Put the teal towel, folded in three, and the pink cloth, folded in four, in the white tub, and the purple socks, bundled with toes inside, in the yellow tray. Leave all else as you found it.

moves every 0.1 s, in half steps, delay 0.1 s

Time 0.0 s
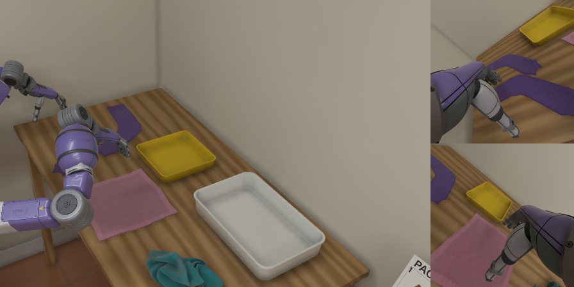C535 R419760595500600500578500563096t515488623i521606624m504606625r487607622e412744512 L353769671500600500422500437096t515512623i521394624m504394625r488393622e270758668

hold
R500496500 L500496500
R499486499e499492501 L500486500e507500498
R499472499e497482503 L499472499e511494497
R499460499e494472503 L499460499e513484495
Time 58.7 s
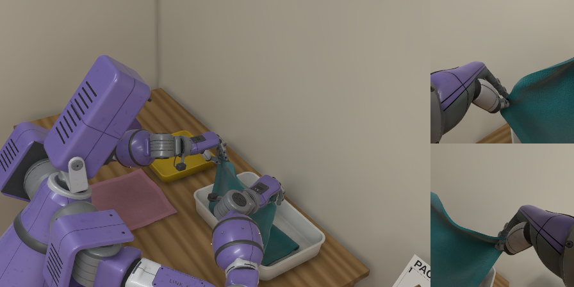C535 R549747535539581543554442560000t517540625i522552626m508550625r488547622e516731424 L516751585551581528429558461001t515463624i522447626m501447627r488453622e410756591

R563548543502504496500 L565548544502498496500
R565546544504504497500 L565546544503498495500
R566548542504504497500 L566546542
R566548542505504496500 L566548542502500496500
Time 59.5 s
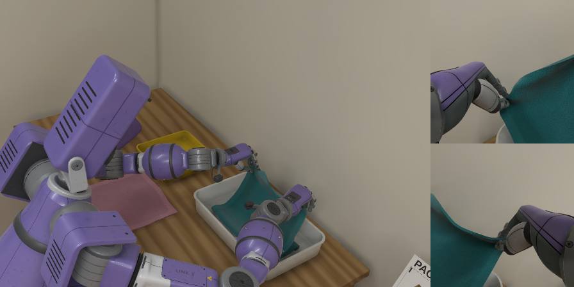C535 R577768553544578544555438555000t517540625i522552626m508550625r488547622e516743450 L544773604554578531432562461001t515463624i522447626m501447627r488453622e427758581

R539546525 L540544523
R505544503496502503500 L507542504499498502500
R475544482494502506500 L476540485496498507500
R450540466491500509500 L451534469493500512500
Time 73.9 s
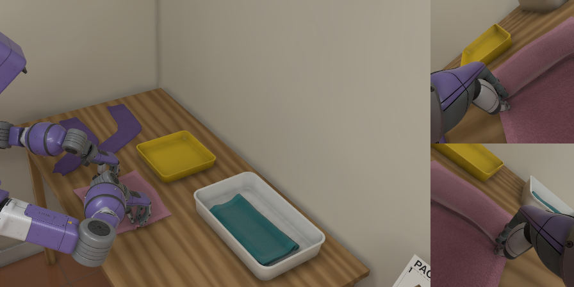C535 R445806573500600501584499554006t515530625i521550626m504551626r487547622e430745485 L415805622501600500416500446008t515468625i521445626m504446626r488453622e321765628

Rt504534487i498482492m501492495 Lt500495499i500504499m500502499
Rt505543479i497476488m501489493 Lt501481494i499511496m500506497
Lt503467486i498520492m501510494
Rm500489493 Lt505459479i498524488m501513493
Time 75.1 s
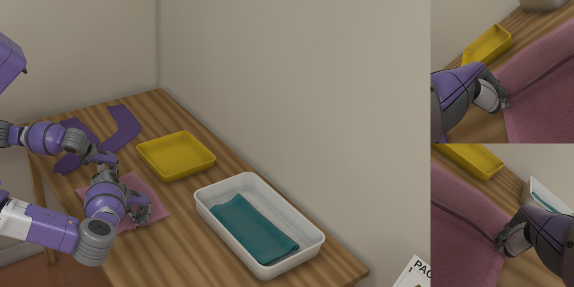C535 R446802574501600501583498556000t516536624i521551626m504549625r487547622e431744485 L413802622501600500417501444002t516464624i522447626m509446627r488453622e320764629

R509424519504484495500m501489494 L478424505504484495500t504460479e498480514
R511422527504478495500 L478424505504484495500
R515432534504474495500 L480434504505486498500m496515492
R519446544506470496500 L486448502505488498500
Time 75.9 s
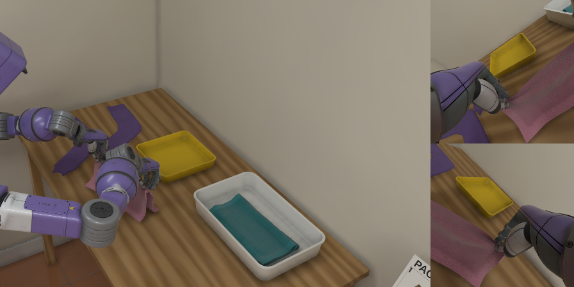C535 R454779593504599511550489586000t517537624i521552626m503548624r487547622e434732490 L407779623505599510430511430002t515464624i521447626m508446627r488453622e322759632

R524470553508464497500e501480536 L494470499505492498500
R524470553507464494500 L493470501507492499500
R524470553507462494500 L493470501507492499500
R521472550508464497500 L496474500506492501500
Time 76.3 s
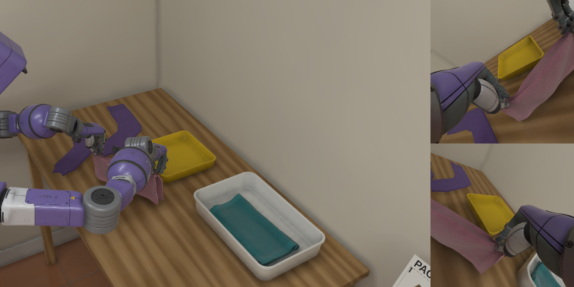C535 R458773603503599516528484595000t517537624i521552626m503548624r487547622e434728500 L406773623506599514434515427002t515463624i521447626m508446627r488453622e325757632

R521474545506468496500 L496474500504492500500
R517482534504476495500 L496480500505494498500
R511488523504484497500 L496488500
R506494511503492499500 L498494499
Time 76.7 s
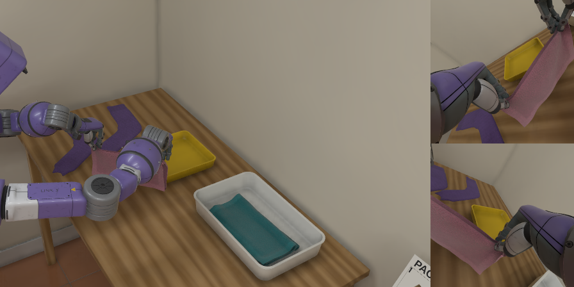C535 R461768612501598521509479597000t518538624i521553626m503548624r487547622e432729510 L405768623506598518437518424002t515463624i522447626m508446627r488453622e327756632

hold
hold
hold
hold
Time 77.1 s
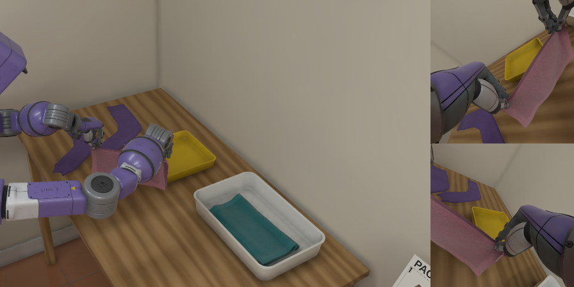C535 R461768612501598521508479597000t518538624i521553626m503548624r487547622e431729510 L405768623506598518437518424002t515463624i522447626m508446627r488453622e328756632

hold
hold
hold
hold
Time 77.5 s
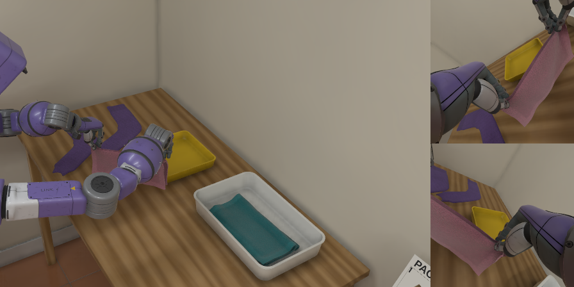C535 R461768612502598521509479597000t518538624i521553626m503548624r487547622e431729510 L405768623506598518437518424002t515463624i522447626m508446627r488453622e328756632

hold
hold
R498510490504500497500 L497510492504498500500
R497524479510500498500 L494524480508498497500e497508496
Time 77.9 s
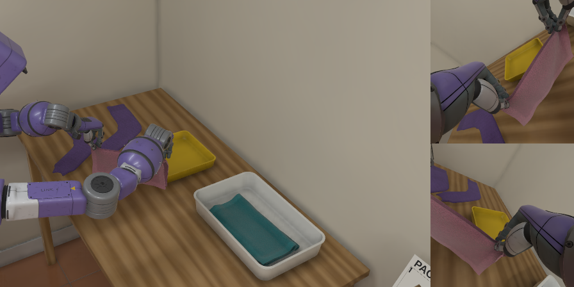C535 R461769611502598522508478597000t518538624i521553626m503548624r487547622e432730509 L405769623506598519437518424002t515463624i522447626m508446627r488453622e328756632

R495546460516500499500 L491544463513498495500
R492560447521500499500 L488560450518498495500m497516491
R489572435528498498500e496562405 L486570436523498493500
R485576429530498497500e483570399 L485574429526498492500i497526487
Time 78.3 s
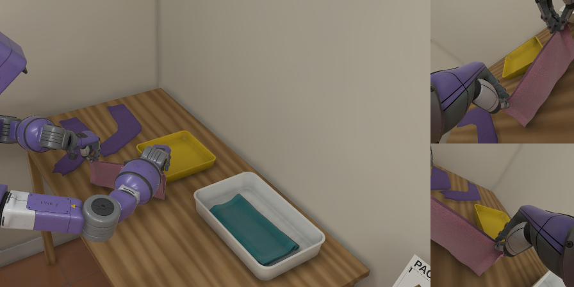C535 R459781601503593536508464593000t518538624i521553626m503548624r487547622e432740492 L403781613510594532439531427002t515463624i522447626m509445627r488453622e328763627

R484572426531500499500 L485570429526496492500e499576431
R484570426531500499500 L485568429525496490500e485592409
R486564427530500497500 L483562428525496490500e483580410
R488556432528500498500 L485552433524496491500e487558421
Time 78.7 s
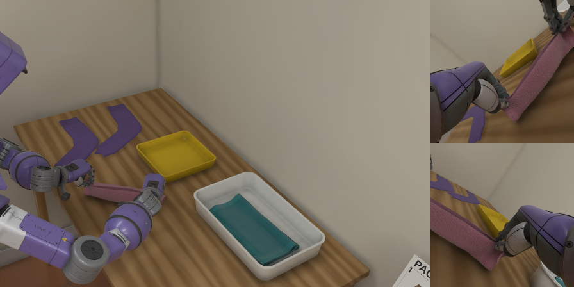C535 R456795586505583556507444582000t518539624i521553627m503548625r487547622e423758474 L400795598515586549444548432002t515462624i522446627m509444628r488453622e326779611

R491546440525500499500t503537480 L489542444521496492500e489544430
R491536449523500498500 L489534453519496493500e490532442
R493526463519500498500 L492524465513498495500e492524456
R496516476512500499500t503536481 L495514478509498495500t505463480i497526487e492514470
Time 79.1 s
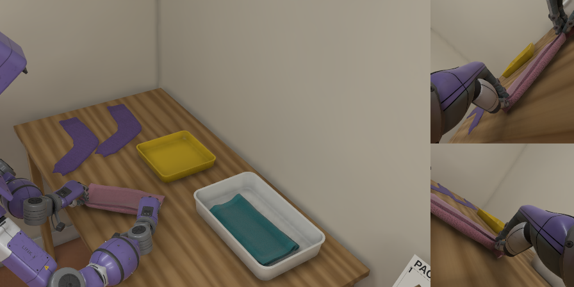C535 R454802576506572569506431572000t518539624i522554627m503548625r487547622e409773468 L398802588518578560449560438002t515462624i522446627m510444628r488453622e324787598

Rt501526488i498480491m502496497r500505500 L496508489t503473488i498518492m495512493r499496500e494508484
Rt498505497i499498497m501508499r500513501 Lt501494496i499501497m495499496r499487500
Rt497490501i500511500m500516501r500517500 L500500500t500509500i499490499m497491498r500483500
R500500500t497486501i500511498m501517500r500512500 Lt500512501i498486500m499490498r500488500
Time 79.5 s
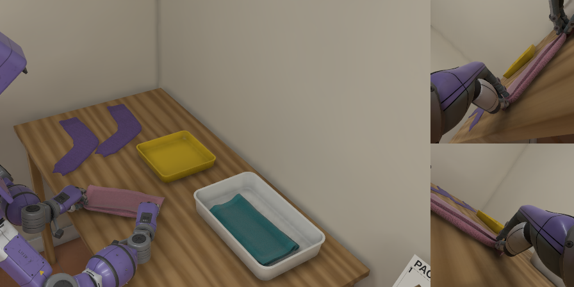C535 R454803575506571571506429570003t517539623i521558626m503556625r487558622e407774467 L397803586518576562450561439006t515462623i522442626m505440626r487442622e324788596

Rt497485501i500512498m501514500r500509499 Lt500514502i499488499m499491499r501491500
Rt499492500i500506499m501505500 Lt500507501i500495499m499496499
Rt500498500i500501500r500503500 Lt500502500i500500499m499500500
Rt501501500m500498500 Lt500499500i500502500m500501500
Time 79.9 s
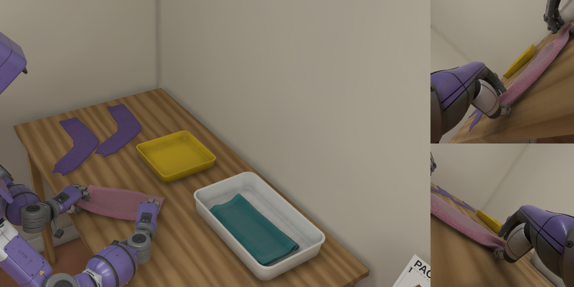C535 R454803575506571571506429570027t515526624i521568625m504568625r487567621e407774467 L397803586518576562450561439026t515474624i521432625m504433625r488433622e324788596

hold
Rm500499500
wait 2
R498498490t500494500i500506500m500507500r500507500 L497498492t500505500i500494500m500494500r500494500
R496492480496500500500t500488500i500512500m500512500r500512500 L496494480497502501500t500511500i500489500m500489500r500489500e494508480
R493486468493500501500t500487500i500513500m500513500r500512500 L494486466494502504500t500513500i500487500m500487500r500488500e490514464
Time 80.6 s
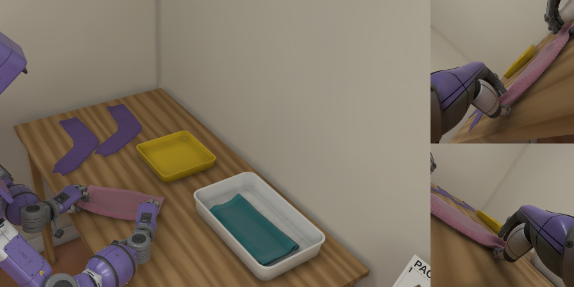C535 R454803573506571570506430571030t515524624i521569625m504570625r487570622e407773465 L397803585518577562449561439030t515475625i521431625m504431625r488430622e323789594

R492478461488500501500r500508500 L492478461491502505500r500491500e491516454
R492468465481500502500 L493468463484504506500e493516455
R492458474474500503500 L496462471479506508500e493512459
R492462485471504504500 L501464487478510509500e493508468
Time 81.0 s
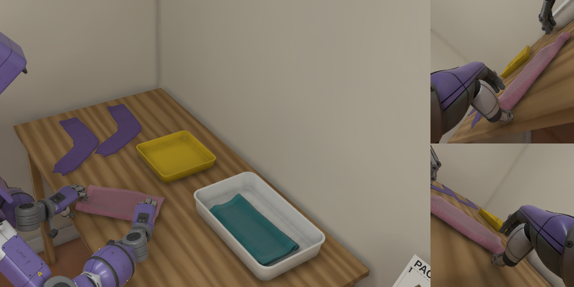C535 R452798566505579562507438578052t515513624i521580625m504580625r487580622e414760454 L395797577516583553446553435052t515486625i521420625m504420625r488420622e322792585

R492468494475512506500 L508468502479514512500e493506477
R488482501481518509500e537424496 L515480511484518510500e491504491
R484494506489518510500e517464501 L517492515492520507500e488502506
R482498509494518508500e503498504 L518498517495522506500
